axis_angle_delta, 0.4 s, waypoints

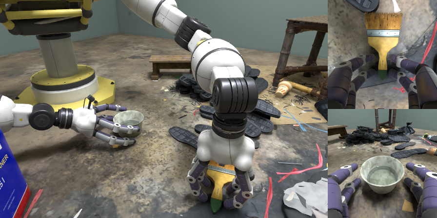R 530 225 48, -1 93 -37, 100 1 0, 164, tips 29 -96 235, 29 93 235, -29 93 235, -29 -93 235. L 997 386 26, 0 0 -100, 70 71 0, 49, tips 29 38 234, 29 -37 234, -29 -37 234, -29 36 234. Camera 1339 53 578, -80 36 -49, 41 91 -1

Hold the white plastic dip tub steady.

right position: -0.1 0.4 -0.2; rotation: -0.45 -0.05 -0.89 0.5; gripper: 16.6; thumb: 0.0 0.0 -0.1; index: 0.0 0.3 -0.1; middle: 0.0 0.3 -0.1; ring: 0.0 -0.3 -0.1
left position: -0.1 0.0 -1.0; rotation: 0.08 0.54 0.84 0.6; gripper: 3.9; thumb: 0.0 -0.4 0.0; index: 0.0 0.8 -0.2; middle: 0.0 0.6 -0.1; ring: 0.0 -0.7 -0.1
